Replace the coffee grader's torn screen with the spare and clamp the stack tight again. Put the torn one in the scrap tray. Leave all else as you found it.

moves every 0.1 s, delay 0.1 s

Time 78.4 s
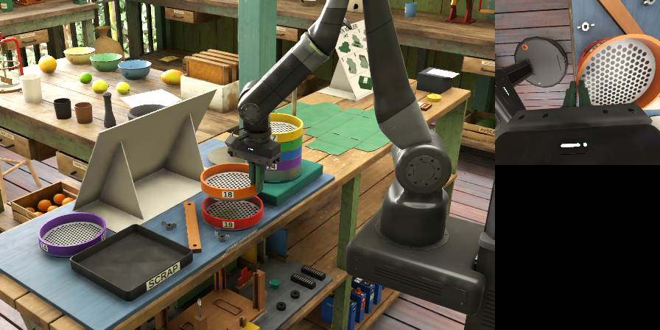C525 R505672578501600499419501559005e554538555

R501506500
hold
hold
R501499501501500501500
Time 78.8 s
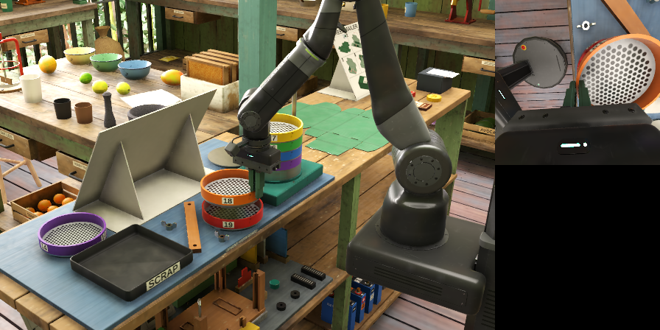C525 R506676578500600499419501559005e551540555

hold
hold
hold
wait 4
R501508501
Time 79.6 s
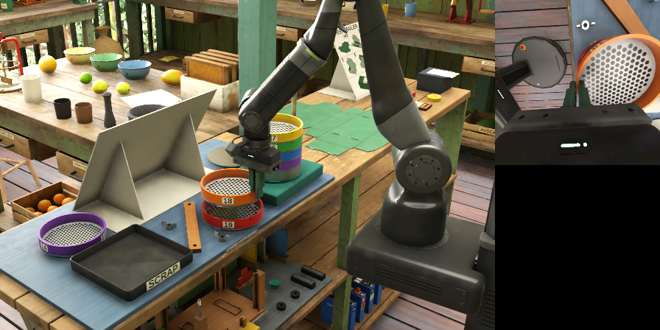C525 R506676578500600500419500559005e551540555

R501517501
R501519500
R501517500
R501511500
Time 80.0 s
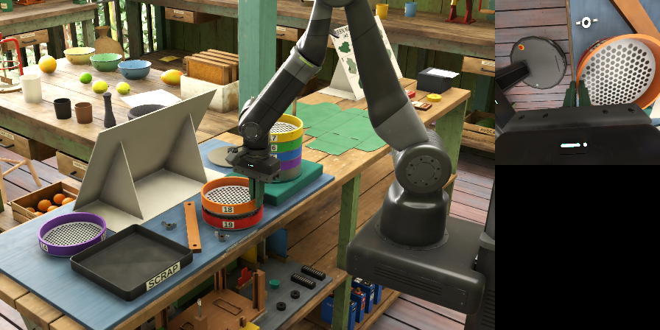C525 R506683578500600500419500559005e545542556

R501506500
hold
hold
R501499500
